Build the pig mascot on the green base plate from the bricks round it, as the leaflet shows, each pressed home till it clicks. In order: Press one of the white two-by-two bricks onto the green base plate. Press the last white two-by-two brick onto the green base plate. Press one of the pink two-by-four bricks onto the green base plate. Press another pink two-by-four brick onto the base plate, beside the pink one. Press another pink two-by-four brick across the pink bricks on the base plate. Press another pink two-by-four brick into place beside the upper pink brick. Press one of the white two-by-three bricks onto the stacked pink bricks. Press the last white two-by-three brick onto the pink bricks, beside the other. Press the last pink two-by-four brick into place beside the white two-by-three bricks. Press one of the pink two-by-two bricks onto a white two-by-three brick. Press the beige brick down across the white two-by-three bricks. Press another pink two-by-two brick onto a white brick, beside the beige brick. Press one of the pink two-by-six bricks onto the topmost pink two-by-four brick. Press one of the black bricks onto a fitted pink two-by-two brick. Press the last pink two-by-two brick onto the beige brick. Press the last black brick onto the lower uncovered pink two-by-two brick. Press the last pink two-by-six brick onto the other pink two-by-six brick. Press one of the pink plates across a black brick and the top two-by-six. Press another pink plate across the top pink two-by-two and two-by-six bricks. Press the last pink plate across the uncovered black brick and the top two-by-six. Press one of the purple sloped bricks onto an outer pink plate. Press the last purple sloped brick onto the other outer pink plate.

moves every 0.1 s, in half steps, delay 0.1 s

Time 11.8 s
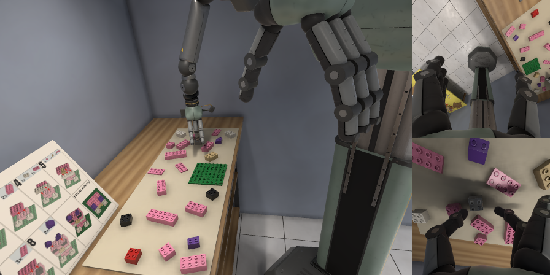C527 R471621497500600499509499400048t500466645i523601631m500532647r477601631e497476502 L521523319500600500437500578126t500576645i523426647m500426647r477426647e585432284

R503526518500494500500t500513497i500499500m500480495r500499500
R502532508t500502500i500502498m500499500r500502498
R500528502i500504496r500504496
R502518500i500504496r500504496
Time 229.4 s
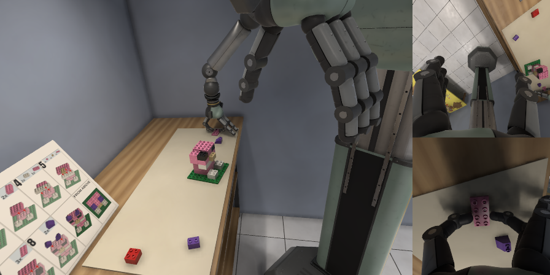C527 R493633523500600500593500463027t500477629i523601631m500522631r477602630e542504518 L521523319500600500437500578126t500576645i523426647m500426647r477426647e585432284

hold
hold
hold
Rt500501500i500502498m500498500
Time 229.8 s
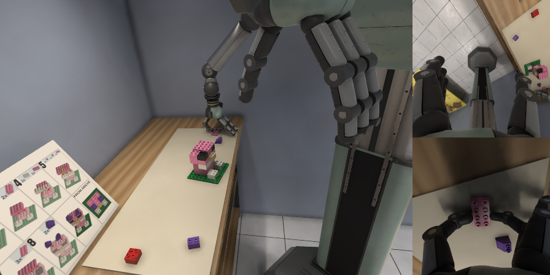C527 R492633523500600500593500463027t500477629i523601631m500522631r477602630e543505518 L521523319500600500437500578126t500576645i523426647m500426647r477426647e585431284

Rt500505500m500495500
Rm500495500
Ri500502498m500495500
Rt500503500m500495500
Rt500503500m500495500
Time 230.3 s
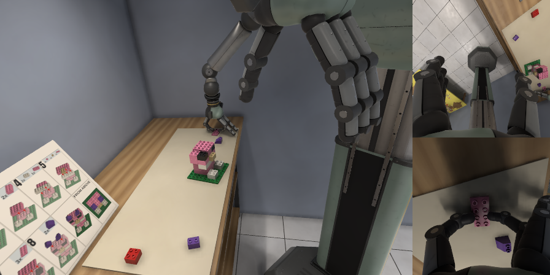C527 R492633523500600500593500463019t500481629i523601631m500517631r477602630e543505518 L521523319500600500437500578126t500576645i523426647m500426647r477426647e585431284

Rt500499499i500502498m500497498
Rt500502498i500499500m500494496r500499501
Rt500503497i500496503m500492495r500495504
Rt500502498i500495504m500496498r500493506
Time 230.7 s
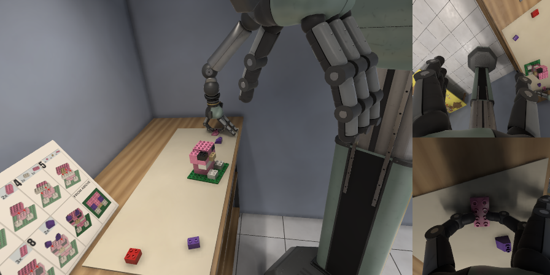C527 R492633523500600500593500463017t500480629i523599632m500515631r477601630e543505518 L521523319500600500437500578126t500576645i523426647m500426647r477426647e585431284

Rt500502499m500497499
Rr500495503
Rr500498501
hold
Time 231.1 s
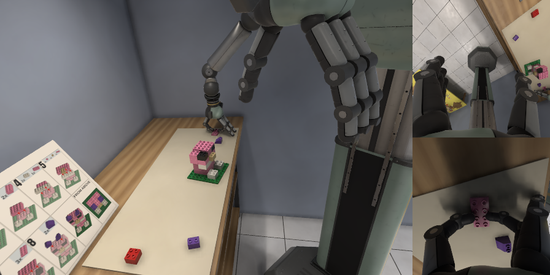C527 R492633523500600500593500463017t500480629i523592638m500515631r477594636e543505518 L521523319500600500437500578126t500576645i523426647m500426647r477426647e585431284

Rr500496502
hold
hold
R502480498
R502460496500502500500r500498501
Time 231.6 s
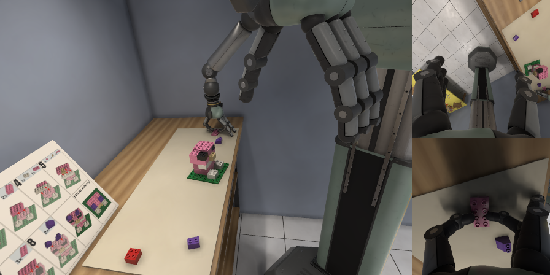C527 R492633523500600500593500463017t500480629i523592638m500515631r477589639e543505518 L521523319500600500437500578126t500576645i523426647m500426647r477426647e585431284

R502436486500508500500
R497420470500514502500e528460509
R492418450500524502500t500502499e528474505
R492424434500534500500t500503499i500501499m500496498r500498502e520486501
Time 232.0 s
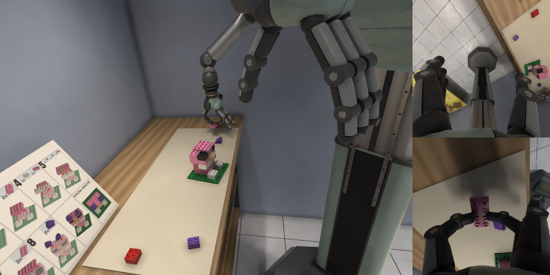C527 R492618519500600501590501456017t500480629i523592638m500515631r477588639e547497519 L521524319500600500437500578126t500576645i523426647m500426647r477426647e585432284

R490436424498538500500t500503498m500495497r500497502e506494500
R488450422498538500500t500504498i500499500m500494497r500495503e496500500
R488460424500538500500m500493497r500493504e486510498
R488464424500540500500t500505497i500501500m500492496r500494503e478508499
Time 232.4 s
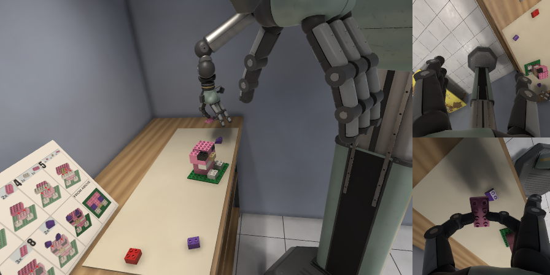C527 R489605502500600500573500432017t500480629i523588640m500515631r477585642e550495520 L521523319500600500437500578126t500576645i523426647m500426647r477426647e585432284

R488470426500538500500i500502499r500495503e458488499
R488474424500538500500t500506497m500491496e450484500
R490478422500538500500r500498501e446492496
R488480422500540500500e438488494
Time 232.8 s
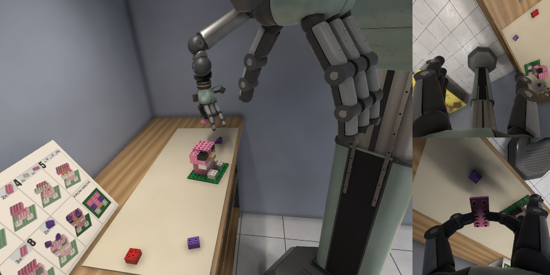C527 R486599486500600501551501414017t500480629i523589640m500515631r477579645e543494520 L521523319500600500437500578126t500576645i523426647m500426647r477426647e585431284

R488484424502540500500e424478490
R490486422504540498500e407480481
R490488422506538498500e401486473
R488492422506538500500e397486463
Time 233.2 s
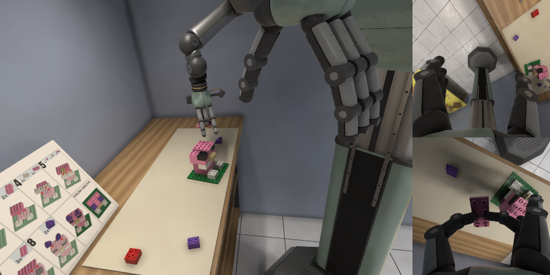C527 R483596469501600503523503403017t500480629i523589640m500515631r477578645e527491517 L521523319500600500437500578126t500576645i523426647m500426647r477426647e585432284

R488494422506538500500
R490498422506538500500
R490500422508540500500
R490504424508540500500
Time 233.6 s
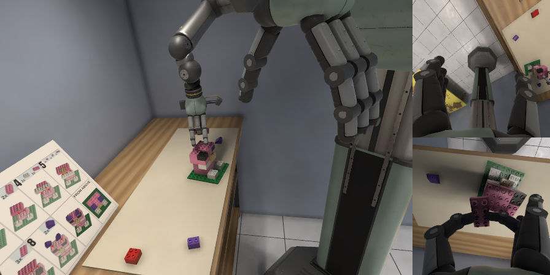C527 R480596452503600507495507400017t500480629i523589640m500515631r477578645e505489508 L521523319500600500437500578126t500576645i523426647m500426647r477426647e585431284

R490512426508538502500
R492520430508536502500
R494526446508526502500
R497530466506516500500
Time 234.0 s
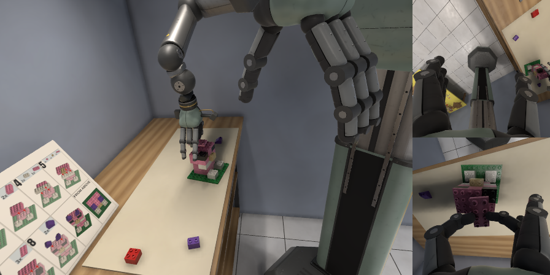C527 R477599437505599513468514406017t500481629i523589640m500515631r477578645e484490491 L521523319500600500437500578126t500576645i523426647m500426647r477426647e585431284

R500528486502508500500t500505498i500499500m500492496r500499500
R502520498t500503499i500500499m500495498r500501500
Ri500502498m500496498r500505498
R502500500i500499500r500507497
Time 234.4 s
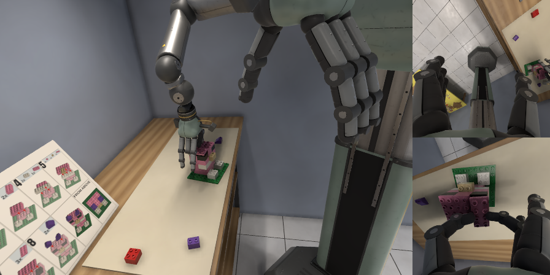C527 R476605434507599515463516409017t500480629i523588640m500515631r477579645e478492483 L521523319500600500437500578126t500576645i523426647m500426647r477426647e585431284

Ri500498501r500507496
hold
hold
hold
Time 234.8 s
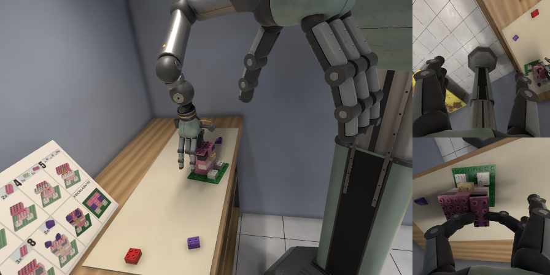C527 R476605434506599514463516408017t500480629i523587640m500515631r477586641e478493483 L521523319500600500437500578126t500576645i523426647m500426647r477426647e585431284

Ri500501500r500502499
hold
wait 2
R504498502i500501499
R506500506502502500500
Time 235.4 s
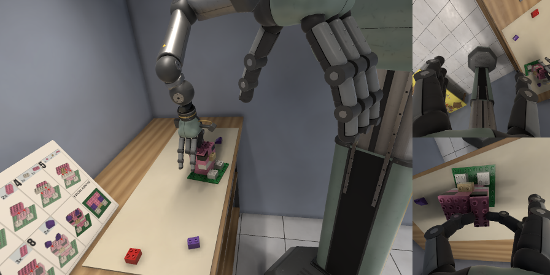C527 R476605434506599514463516408017t500480629i523588640m500515631r477588640e478493483 L521523319500600500437500578126t500576645i523426647m500426647r477426647e585431284

hold
R504502504i500499500
R504504502
R504504500
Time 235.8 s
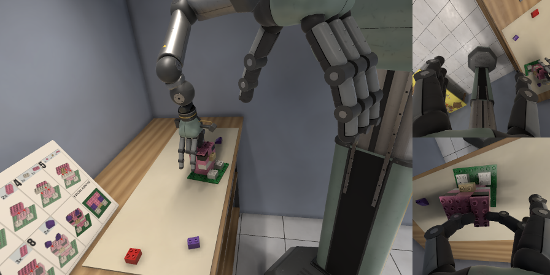C527 R477606435507599515462517409017t500480629i523589639m500515631r477588640e478493483 L521523319500600500437500578126t500576645i523426647m500426647r477426647e585431284

R504508500
R502512500t500504498i500499501m500495498r500498501
Rt500506497i500497502r500496502
Ri500494503m500495500r500495503
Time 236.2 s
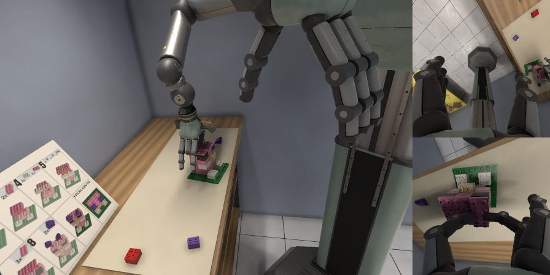C527 R477607435507599515462516409017t500479629i523587640m500514629r477588640e478493483 L521523319500600500437500578126t500576645i523426647m500426647r477426647e585431284

Ri500493503r500494503
Rt500507497i500494503m500494500r500494503
Ri500496502
R504500502t500508496r500497502
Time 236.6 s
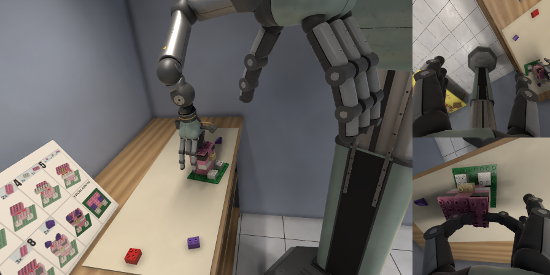C527 R477607435507599515462516409017t500479630i523581643m500514628r477582643e478493483 L521523319500600500437500578126t500576645i523426647m500426647r477426647e585431284

R504494502i500498501m500495501r500498501
R504492500
R504492498
R502492498r500499500
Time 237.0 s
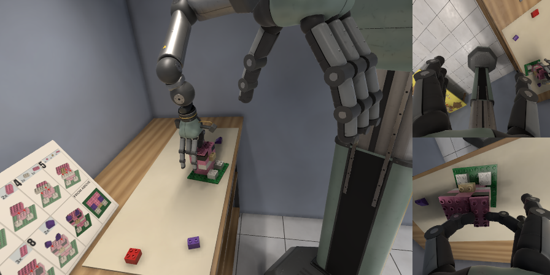C527 R477606435507599515462516409017t500481629i523578645m500515631r477578645e478493484 L521523319500600500437500578126t500576645i523426647m500426647r477426647e585431284

Rt500503498i500501500m500495497r500501499
R504496500t500502498i500504498m500495497r500505498
Ri500507497r500507497
R502498500i500507496r500507497
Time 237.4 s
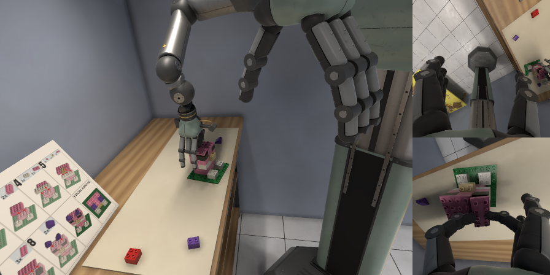C527 R477605434507599515462517409017t500481629i523579644m500516632r477579644e478493484 L521523319500600500437500578126t500576645i523426647m500426647r477426647e585431284

Ri500506497r500505497
hold
hold
hold
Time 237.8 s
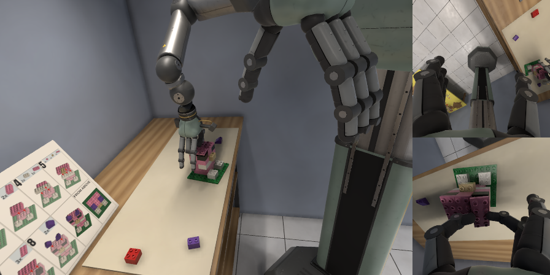C527 R477605434507599515462517409017t500481628i523587641m500516632r477586641e478493484 L521523319500600500437500578126t500576645i523426647m500426647r477426647e585431284

R504500502492500502500
R504500502486498504500
R504500504488500506500t500503499r500501500
R504502502494500504500
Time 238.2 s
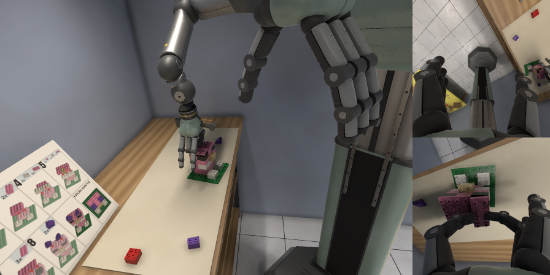C527 R477605435505599510462511408017t500481628i523587640m500516632r477587640e481492487 L521523319500600500437500578126t500576645i523426647m500426647r477426647e585431284

R502504500496500502500
R500506498i500501499
R502508500r500501499
R504510500
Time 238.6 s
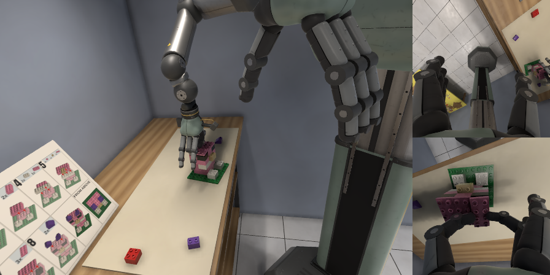C527 R477606435503600507462507408017t500481629i523587640m500516631r477588640e483492490 L521523319500600500437500578126t500576645i523426647m500426647r477426647e585431284

Ri500499500r500500499
Ri500497502m500495499r500497501
Rt500505498i500495503r500495503
Rt500506498i500495503m500494499r500494503
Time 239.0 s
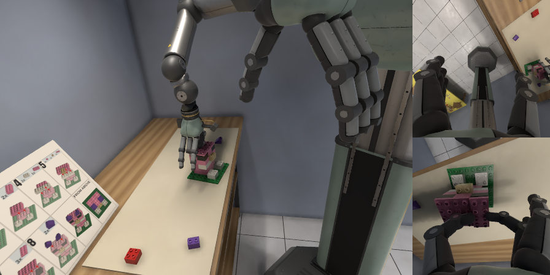C527 R477607435503600506462507408017t500480629i523587640m500515630r477587640e483492490 L521523319500600500437500578126t500576645i523426647m500426647r477426647e585431284

Rt500504498m500495499r500497502
R504504500t500502500i500501499m500498500r500501499
R502500500t500499500i500503498m500501500r500504498
R504498500
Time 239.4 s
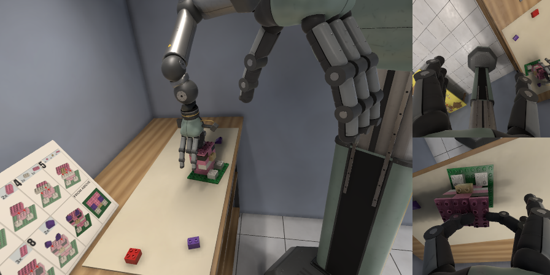C527 R477607435503600506462507408017t500480629i523583642m500515630r477584642e483492490 L521523319500600500437500578126t500576645i523426647m500426647r477426647e585431284

R504496500t500498500m500502500
hold
R502494498i500505498m500503500r500504498
R502490500i500511494m500503500r500510494
